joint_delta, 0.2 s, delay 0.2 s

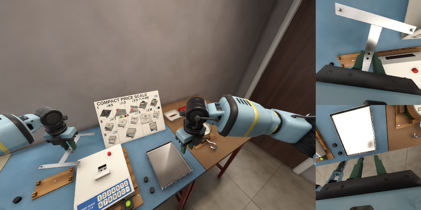R joints 98 33 -88 110 -92 91 -133, 408 -116 185, 1 0 -100, 51 -86 0, 33. L joints 78 70 -74 93 82 -85 31, 443 467 115, 0 0 -100, 15 -99 -1, 25. Torso joints 507. Base. Camera 116 3 602, 84 3 -55, 3 -100 0

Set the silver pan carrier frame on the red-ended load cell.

R500500500499500500499499 L473579505728504500396476 B500500500
